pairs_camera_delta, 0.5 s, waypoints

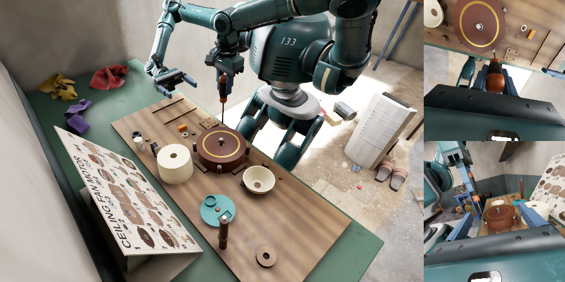R -110 -189 861, 63 54 -56, -77 46 -44, 100. L 41 -176 780, -1 70 71, -67 -53 52, 29. Base. Camera 1485, -1 -71 -71

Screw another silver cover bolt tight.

R: position x=+0 y=+0 z=+0 | L: position x=+1 y=+6 z=-1 rotation rx=+0.1 ry=+7.0 rz=+6.5 grip=-29 | base forward=+0 left=+0 turn_left=+0.0
